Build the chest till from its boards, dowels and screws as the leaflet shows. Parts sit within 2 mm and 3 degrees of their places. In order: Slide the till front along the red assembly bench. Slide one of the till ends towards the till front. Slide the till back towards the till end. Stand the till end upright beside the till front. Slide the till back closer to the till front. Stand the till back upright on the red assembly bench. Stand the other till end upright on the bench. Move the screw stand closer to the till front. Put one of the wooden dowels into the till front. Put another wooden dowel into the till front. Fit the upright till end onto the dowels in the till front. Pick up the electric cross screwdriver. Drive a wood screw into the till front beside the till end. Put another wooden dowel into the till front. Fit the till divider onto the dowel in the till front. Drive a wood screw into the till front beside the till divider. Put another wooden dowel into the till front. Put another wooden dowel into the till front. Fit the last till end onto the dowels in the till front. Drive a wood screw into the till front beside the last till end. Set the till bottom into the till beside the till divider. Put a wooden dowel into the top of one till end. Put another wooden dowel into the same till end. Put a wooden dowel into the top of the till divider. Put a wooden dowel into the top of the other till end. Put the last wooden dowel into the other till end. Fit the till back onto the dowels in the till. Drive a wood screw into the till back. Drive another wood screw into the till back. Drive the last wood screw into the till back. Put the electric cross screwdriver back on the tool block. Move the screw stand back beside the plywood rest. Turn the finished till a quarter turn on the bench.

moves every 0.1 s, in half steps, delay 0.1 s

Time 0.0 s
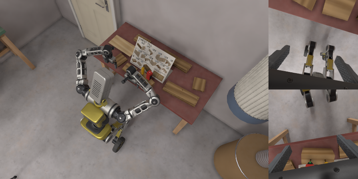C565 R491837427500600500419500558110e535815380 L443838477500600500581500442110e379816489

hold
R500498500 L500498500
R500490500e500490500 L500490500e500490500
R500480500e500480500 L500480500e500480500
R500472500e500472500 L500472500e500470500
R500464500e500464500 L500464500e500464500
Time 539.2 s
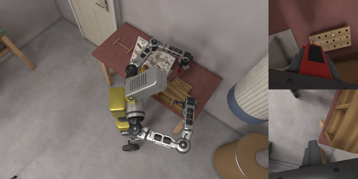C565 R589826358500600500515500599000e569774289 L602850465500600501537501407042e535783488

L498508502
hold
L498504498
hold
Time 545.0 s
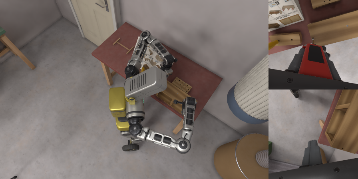C565 R589826358500600500515500599000e569774289 L557812432500600501537501407042e521768493

L498512500
L500512500
L500512500
L500512500
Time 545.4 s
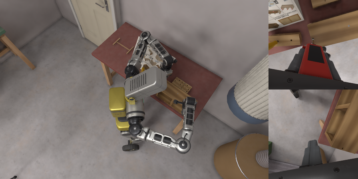C565 R589826358500600500515500599000e569774289 L557814432500600501537501407042e521769494

L500516500
L500520500
L500524500
L500524502
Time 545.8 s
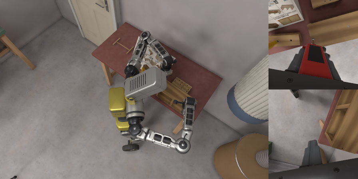C565 R589826358500600500515500599000e569774289 L557814432500600501538501407042e521769493

L500524502
L500526502
hold
hold
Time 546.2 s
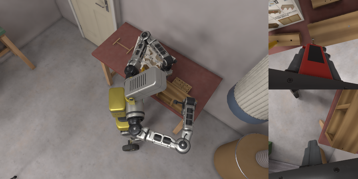C565 R589826358500600500515500599000e569775289 L557815432500600501538501407042e521770493

hold
L500524500
L500524500
L500526500498502500500
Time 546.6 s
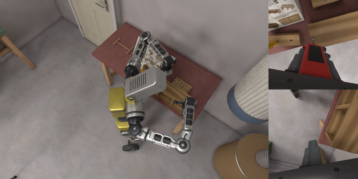C565 R589826358500600500515500599000e569774289 L557815432500600501538501407042e521770493

hold
hold
hold
L500526502
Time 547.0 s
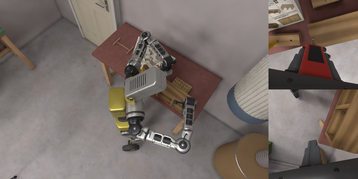C565 R589826358500600500515500599000e569774289 L557816432500600501538501407042e521770493

hold
hold
hold
L500526500
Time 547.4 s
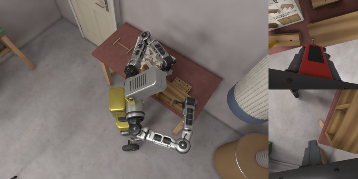C565 R589826358500600500515500599000e569774289 L557816432500600501538501407042e521770494

hold
L500526500
hold
hold
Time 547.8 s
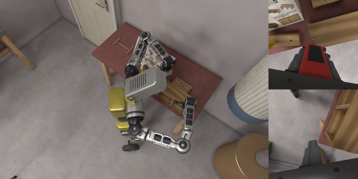C565 R589826358500600500515500599000e569774289 L557816432500600501538501408042e521770494

L500526500
hold
L500526500
hold
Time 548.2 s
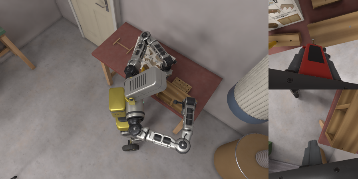C565 R589826358500600500515500599000e569774289 L557817432500600501538501408042e521770494

L500526500
hold
L500526500
hold
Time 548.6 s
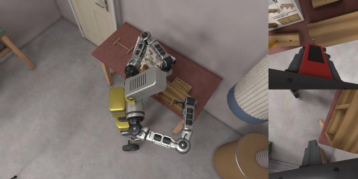C565 R589826358500600500515500599000e569774289 L557817432500600501538501408042e521770494

L500526500
hold
L500526500
hold
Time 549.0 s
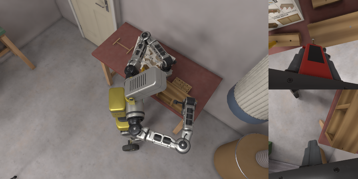C565 R589826358500600500515500599000e569774289 L557817432500600501538501408042e521771494

L500526502
hold
L500526500
L500526500
